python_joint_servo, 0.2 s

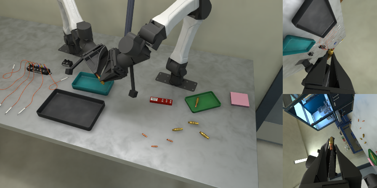R joints 56 -2 146 -53 89 -72, 342 48 187, 54 84 -2, -27 15 -95, 27. L joints 22 -19 126 27 49 -97, 362 94 187, 26 -82 -52, 55 -32 77, 11. Camera 861 480 763, -62 -29 -73, -42 91 0
right.servo_j([0.977, -0.039, 2.556, -0.927, 1.550, -1.261])
right.gripper.move(0.027)
left.servo_j([0.379, -0.330, 2.191, 0.472, 0.848, -1.696])
left.gripper.move(0.011)

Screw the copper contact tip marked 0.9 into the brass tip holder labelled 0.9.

right.servo_j([0.983, 0.019, 2.588, -1.006, 1.556, -1.659])
left.gripper.move(0.006)
